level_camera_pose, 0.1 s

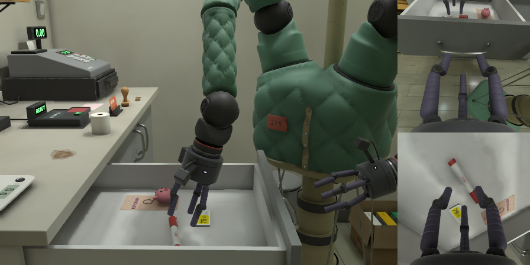R -33 408 775, -31 95 -4, -94 -31 -13, 52. L 285 387 812, -93 37 3, -16 -47 87, 56. Camera 466, 0 28 96, 100 1 0
R492602444469595496406469487052 L571597453407537503484453587056

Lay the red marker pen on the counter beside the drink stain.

R489609443469595495406469487052
